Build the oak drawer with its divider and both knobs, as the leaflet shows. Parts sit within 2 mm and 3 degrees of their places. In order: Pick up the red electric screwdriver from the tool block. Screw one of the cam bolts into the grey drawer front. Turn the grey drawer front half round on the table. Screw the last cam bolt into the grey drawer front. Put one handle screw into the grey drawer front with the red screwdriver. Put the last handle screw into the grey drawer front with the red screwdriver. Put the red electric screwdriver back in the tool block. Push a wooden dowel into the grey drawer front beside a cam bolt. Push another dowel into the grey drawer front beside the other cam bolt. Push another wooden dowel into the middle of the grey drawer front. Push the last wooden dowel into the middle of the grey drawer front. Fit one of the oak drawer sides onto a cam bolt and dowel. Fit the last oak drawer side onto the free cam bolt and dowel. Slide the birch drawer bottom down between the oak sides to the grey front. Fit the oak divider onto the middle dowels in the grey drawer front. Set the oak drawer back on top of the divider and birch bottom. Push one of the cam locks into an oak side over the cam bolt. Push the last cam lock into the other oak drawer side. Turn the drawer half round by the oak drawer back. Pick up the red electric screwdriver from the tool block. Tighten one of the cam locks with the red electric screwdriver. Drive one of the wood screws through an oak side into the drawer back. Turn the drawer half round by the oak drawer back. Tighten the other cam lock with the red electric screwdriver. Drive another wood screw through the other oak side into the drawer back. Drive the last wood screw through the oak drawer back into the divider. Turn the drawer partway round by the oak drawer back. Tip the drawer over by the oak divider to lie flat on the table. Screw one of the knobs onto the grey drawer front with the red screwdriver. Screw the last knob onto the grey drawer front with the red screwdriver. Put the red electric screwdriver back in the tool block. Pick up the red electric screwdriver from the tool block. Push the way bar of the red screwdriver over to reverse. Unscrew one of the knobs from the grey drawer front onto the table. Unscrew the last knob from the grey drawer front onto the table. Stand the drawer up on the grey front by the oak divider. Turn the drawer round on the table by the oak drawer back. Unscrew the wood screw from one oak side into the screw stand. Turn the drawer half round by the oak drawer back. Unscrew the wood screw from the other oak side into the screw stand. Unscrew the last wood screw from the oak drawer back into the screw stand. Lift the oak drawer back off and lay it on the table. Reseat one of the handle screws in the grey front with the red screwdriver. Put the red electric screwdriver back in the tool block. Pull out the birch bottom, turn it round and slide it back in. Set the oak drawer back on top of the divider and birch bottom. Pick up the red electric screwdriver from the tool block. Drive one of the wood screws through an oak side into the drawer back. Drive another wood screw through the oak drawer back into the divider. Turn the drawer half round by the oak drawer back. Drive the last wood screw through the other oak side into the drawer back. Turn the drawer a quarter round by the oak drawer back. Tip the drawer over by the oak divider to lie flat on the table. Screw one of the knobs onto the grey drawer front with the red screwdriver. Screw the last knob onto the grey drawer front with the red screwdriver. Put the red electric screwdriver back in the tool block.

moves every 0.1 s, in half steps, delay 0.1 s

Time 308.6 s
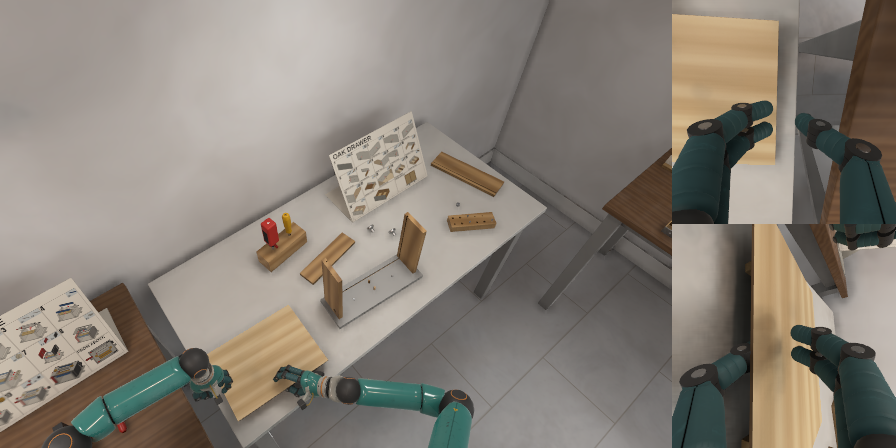C554 R450838350412540526472413540022t500475646i512514647m488514647e575814323 L405822339500600500417500444021t500519645i512481647m488482647e351752288

R503492495514500509500i500495500m500494500 L500490500
R503492497512500509500i500495500m500494500
R502494499507500506500i500495500m500495500
Rt500503499i500499499m500499499 L500500500
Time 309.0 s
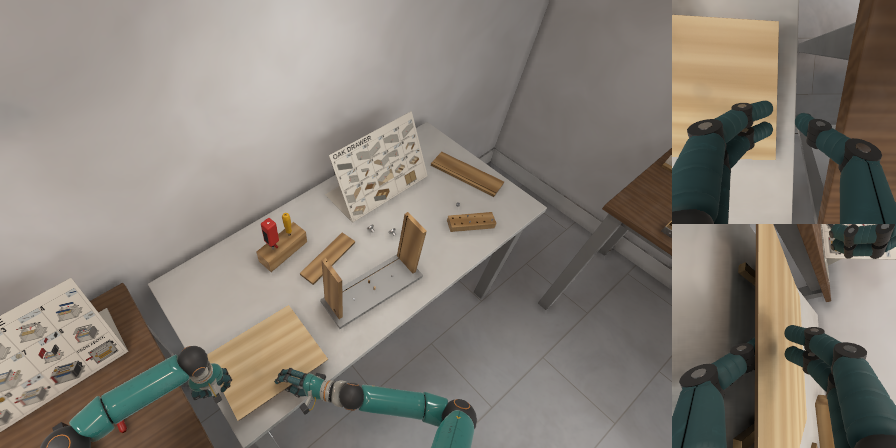C554 R451836350410531529478408531016t500474646i512508647m488507647e576819317 L405820339500600500417500444021t500519645i512482647m488482647e351751288

Rt500514495i500493496m500492495
Rt500529487i500482490m500482489
Rt500539477i500473483m500473482
Rt500534477i500476484m500473482
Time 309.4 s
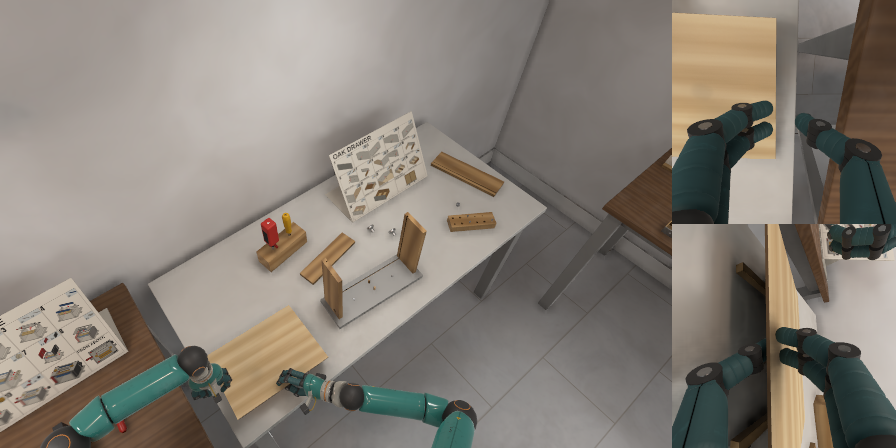C554 R451836350410531530478407531000t500485643i512499642m488501643e577819317 L405820339500600500417500444021t500519645i512482647m488482647e351751288

Rt500534477i500477485m500471481
hold
R500500500500500500500
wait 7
R498490501 L497484497
R495474505 L491466494
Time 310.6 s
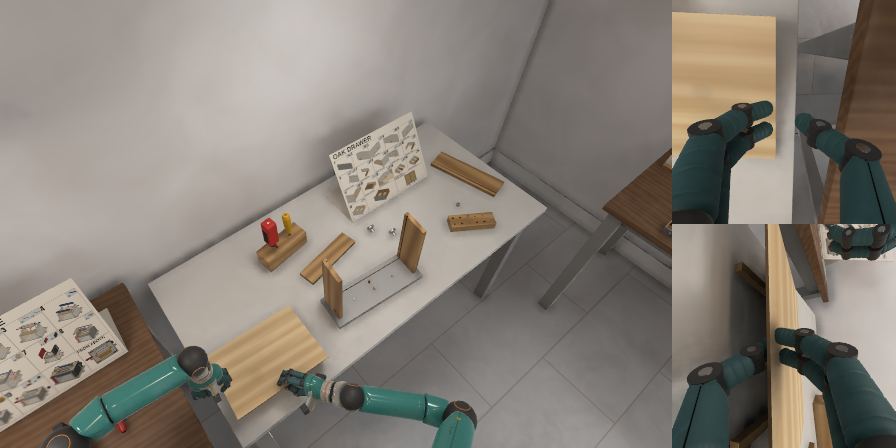C554 R451836350410531530479407530000t500486642i512498642m488501643e577819317 L405820339500600500417500444021t500519645i512482647m488482647e351751288

R493452511 L482440490
R491434514e495464540 L475420484
R488420516e491454547 L472404481
R488414518498500500500e487450548 L472398479
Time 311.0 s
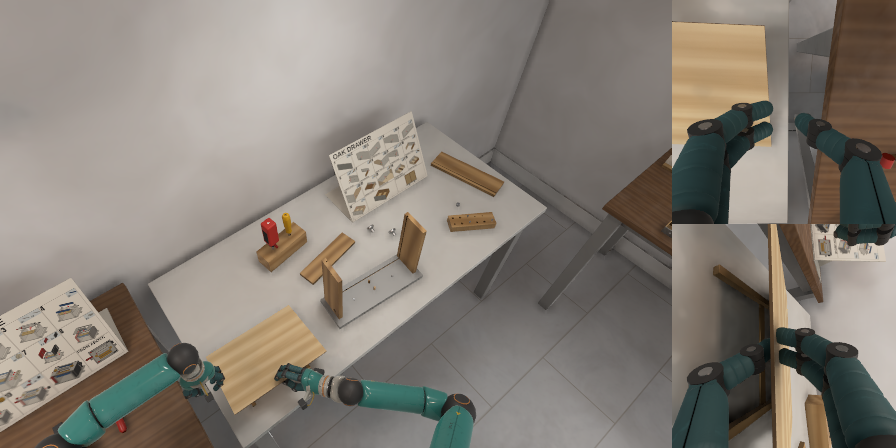C554 R450829351410531530479407531000t500486642i512499643m488500643e576815322 L402810337500600500417500444021t500519645i512482647m488482647e350746282

R490412518497500497500t500533478i500475483m500474481e486440550 L470396481
R490414516491500494500e484430552 L470400481
R490416516482500488500i500473481e479408557 L472402481
R491420512474500481500e474392558 L475410482
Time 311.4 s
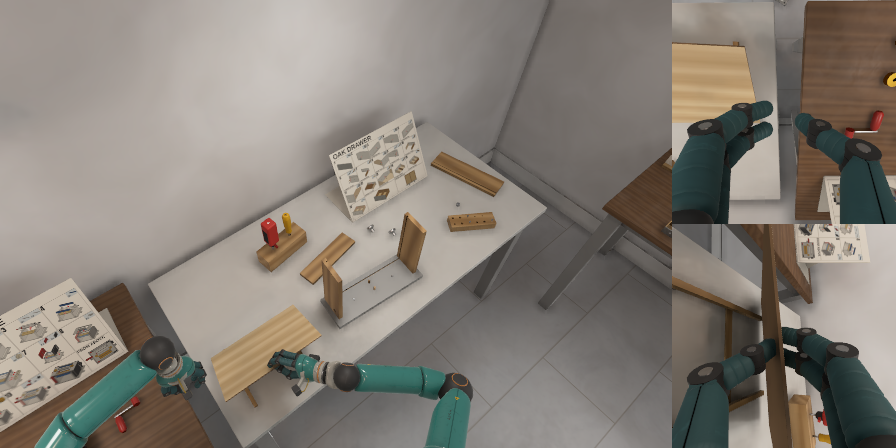C554 R447808355410534529476409534000t500487642i512501644m488499643e573802333 L395786332500600501417500444021t500519645i512482647m488482647e349739274

R493422511469500476500 L480432487
R493424511465500475500 L487456493
R494430507465500475500t500532480i500472480 L493480496
R497440503467500476500 L499494498
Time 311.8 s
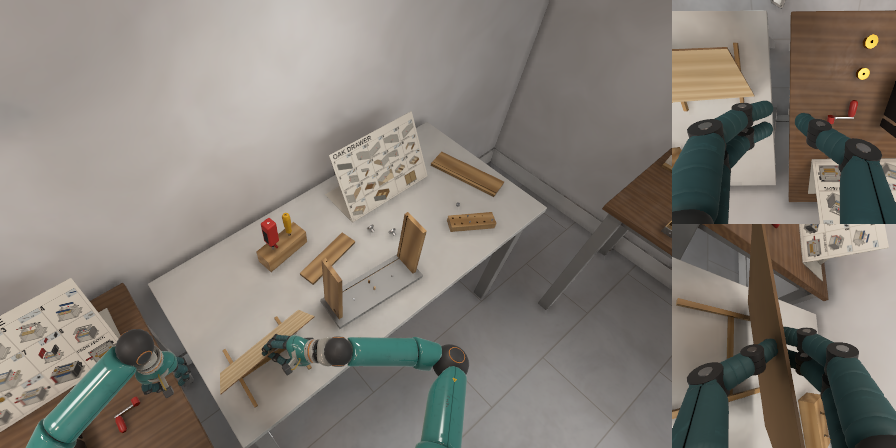C554 R446792358417553519463424553000t500487641i512501644m488499644e566779344 L391771329500600500417500444021t500519645i512482647m488482647e349736272

R500450500467500476500
R500458500465500475500
R500462498465500475500
R500464498467500476500
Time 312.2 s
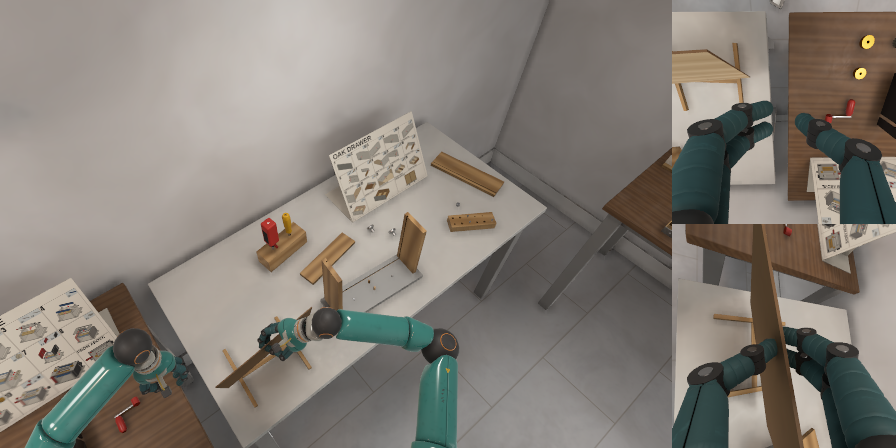C554 R445781357429570503451448570000t500487642i512501644m488499644e557765348 L391770329500600500417500444021t500519645i512482647m488482647e349736272

R500464498465500475500
R500464498465500475500t500531481i500472479m500473480
R502466499468500478500
R502470500470500479500
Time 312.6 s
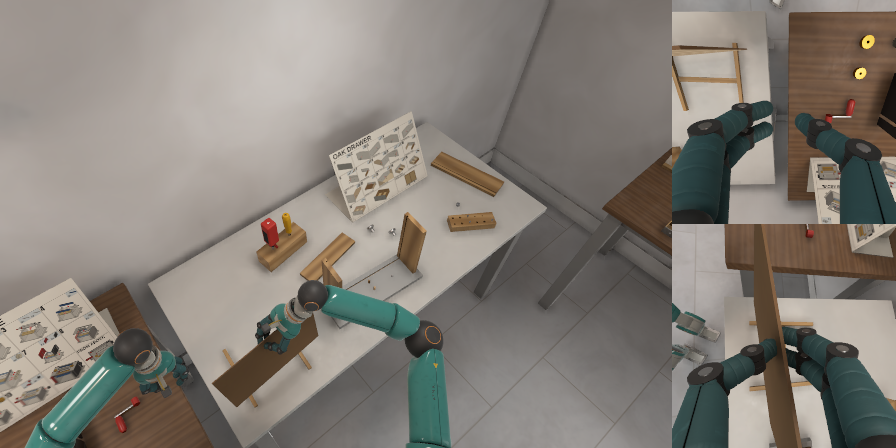C554 R446774357442580482444478580000t500487642i512501644m488499644e546756349 L391770329500600500417500444021t500519645i512482647m488482647e349736272

R500478500477500482500
R500484498486500489500
hold
R500496500
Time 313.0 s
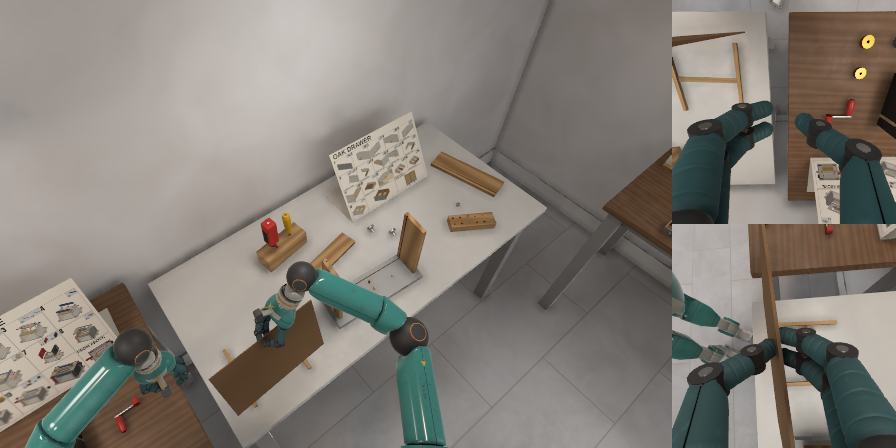C554 R446769356452582469443497582000t500487642i512500643m488499644e537751349 L391770329500600500417500444021t500519645i512482647m488482647e349736272

R500500500498500500500
hold
hold
R500486498 L500484500
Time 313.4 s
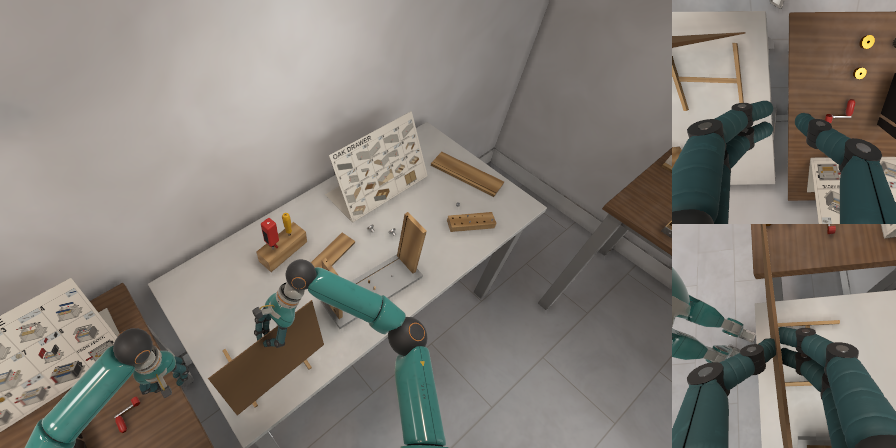C554 R446768356453582467443500582000t500486642i512500643m488499644e536751349 L391770329500600500417500444021t500519645i512482647m488482647e349736272

R502470492 L500464500
R502446484 L500436500
R504426476m500472479e496452491 L500420502e514474520
R504410472 L500430500e518462510
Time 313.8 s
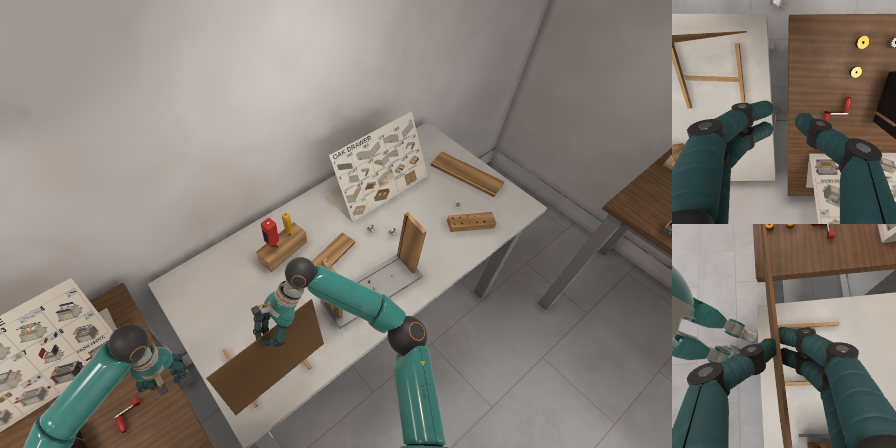C554 R447764355453582467443500582000t500486642i512500643m488499644e536748348 L391765329500600500417500444021t500519645i512482647m488482647e350735274

R504406472500502500500 L500452498e513466497
R503404470 L500478500e507480496
R503400470
R503402470 L500500500
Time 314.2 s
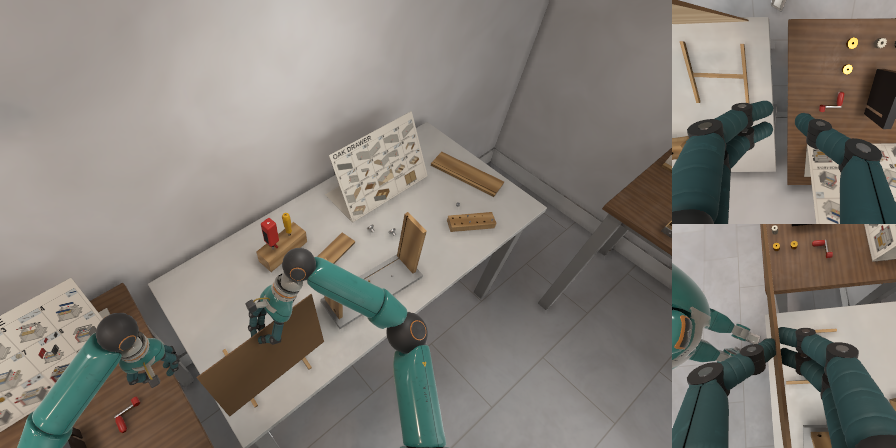C554 R447743348452582468443500582000t500486642i512500643m488499644e534735345 L391751329500600500417500444020t500519645i512482647m488482647e353728275

R503404470 L500500500
R504410472
R504418476
R502440482
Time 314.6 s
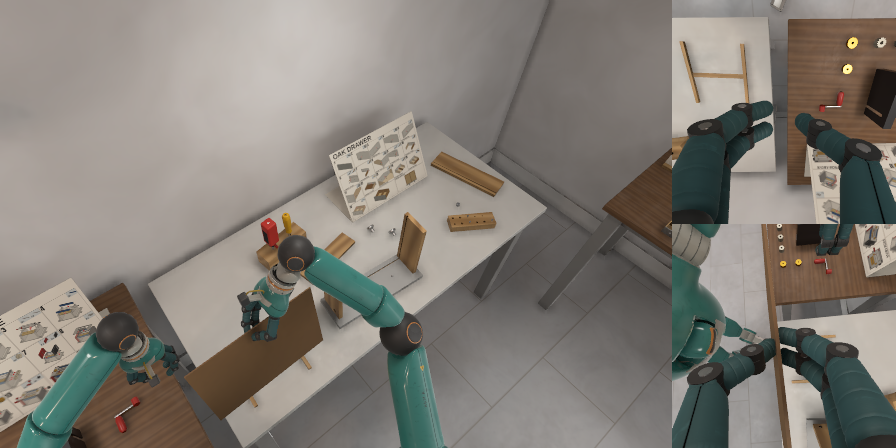C554 R448722342452582467443500582000t500486642i512500643m488499644e528723339 L391751329499600500417500444020t500519645i512482647m488482647e353728275

R501462488
R501482494
hold
R500498500t500531482i500472479m500472478
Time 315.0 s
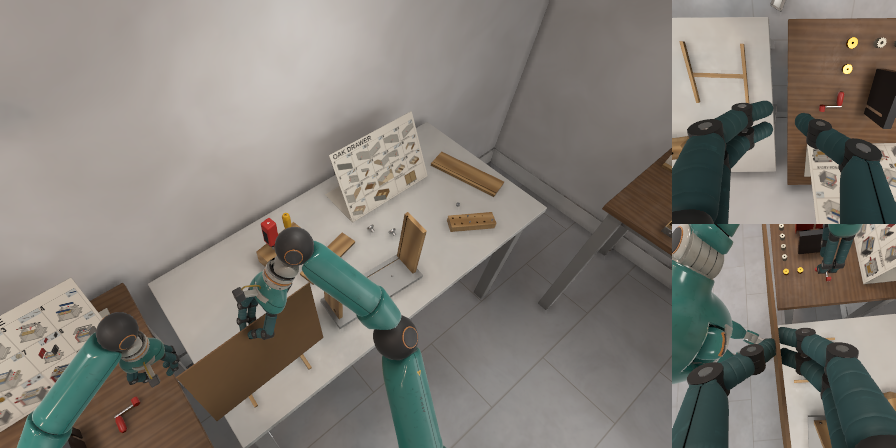C554 R449713339453582467443500582000t500486642i512500643m488499644e525717335 L391751329499600500417500444020t500519645i512482647m488482647e353728275

hold
hold
B501498501
B503496503
